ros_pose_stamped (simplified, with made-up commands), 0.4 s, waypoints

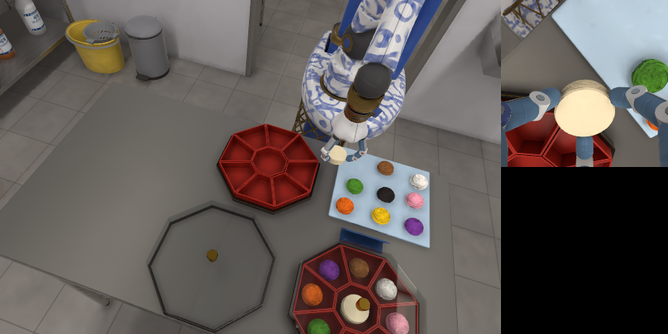R 355 21 83, 0 1 -100, 94 35 1, 53, tips 0 -34 146, 30 18 146, -30 17 146. Base. Camera 937 -99 757, -55 -11 -83, -30 95 7
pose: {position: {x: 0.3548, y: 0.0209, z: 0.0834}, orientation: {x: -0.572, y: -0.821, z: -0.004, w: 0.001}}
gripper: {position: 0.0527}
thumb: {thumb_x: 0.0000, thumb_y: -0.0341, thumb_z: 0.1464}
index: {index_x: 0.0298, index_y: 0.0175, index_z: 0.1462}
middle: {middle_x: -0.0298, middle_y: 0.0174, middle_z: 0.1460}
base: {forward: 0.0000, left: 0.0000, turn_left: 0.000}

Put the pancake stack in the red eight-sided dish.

pose: {position: {x: 0.4058, y: -0.1136, z: 0.0808}, orientation: {x: -0.480, y: -0.877, z: 0.005, w: 0.005}}
gripper: {position: 0.0377}
thumb: {thumb_x: 0.0000, thumb_y: -0.0293, thumb_z: 0.1453}
index: {index_x: 0.0237, index_y: 0.0141, index_z: 0.1446}
middle: {middle_x: -0.0243, middle_y: 0.0139, middle_z: 0.1445}
base: {forward: 0.0000, left: -0.0001, turn_left: 0.000}
